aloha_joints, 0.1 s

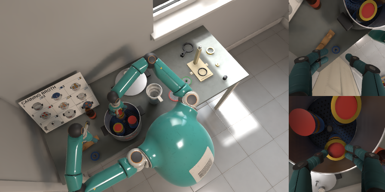R joints 144 35 -88 100 114 -78 36, 408 79 129, 2 4 -100, 56 83 5, 42, tips 0 -31 145, 12 28 146, -12 28 146. L joints 118 104 -54 120 -60 108 -103, 378 327 222, 1 0 -100, -90 -43 -1, 43, tips 0 31 145, 12 -30 146, -12 -30 146. Torso joints 351. Base. Camera -75 261 1424, 30 -27 -92, -75 -66 -5
[2.051, 1.810, -0.945, 2.098, -1.049, 1.885, -1.793, 0.34, 0.000, 0.031, 0.145, 0.012, -0.030, 0.146, -0.012, -0.030, 0.146, 2.510, 0.618, -1.538, 1.741, 1.986, -1.363, 0.621, 0.33, 0.000, -0.031, 0.145, 0.012, 0.028, 0.146, -0.012, 0.028, 0.146, 0.351, 0.000, 0.000, 0.000]

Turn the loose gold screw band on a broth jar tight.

[2.050, 1.809, -0.946, 2.094, -1.051, 1.885, -1.797, 0.35, 0.000, 0.031, 0.145, 0.012, -0.030, 0.146, -0.012, -0.030, 0.146, 2.550, 0.596, -1.614, 1.738, 2.012, -1.315, 1.081, 0.22, 0.000, -0.025, 0.144, 0.012, 0.025, 0.146, -0.012, 0.025, 0.146, 0.350, 0.000, 0.000, 0.000]
